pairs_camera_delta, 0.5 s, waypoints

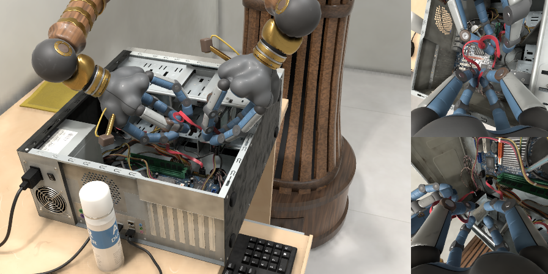R -59 -33 1025, 79 39 47, -31 -41 86, 36, tips 0 -28 179, 28 0 179, 0 28 179, -28 0 179. L 18 -8 966, -52 75 40, -48 -65 59, 6, tips 0 13 180, 11 0 181, 1 -12 180, -11 0 179. Camera 719, -3 -80 -60

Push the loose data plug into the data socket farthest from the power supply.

R: position x=+27 y=+9 z=-3 rotation rx=+0.1 ry=+0.0 rz=-0.1 grip=-1 thumb thumb_x=+0 thumb_y=+0 thumb_z=+0 index index_x=+1 index_y=+0 index_z=+0 middle middle_x=+0 middle_y=+0 middle_z=+0 ring ring_x=-1 ring_y=+0 ring_z=+0 | L: position x=-1 y=-2 z=+0 rotation rx=+0.3 ry=+0.1 rz=+0.2 grip=-6 thumb thumb_x=+0 thumb_y=-18 thumb_z=-11 index index_x=-28 index_y=+0 index_z=-18 middle middle_x=-1 middle_y=+26 middle_z=-17 ring ring_x=+24 ring_y=+1 ring_z=-16
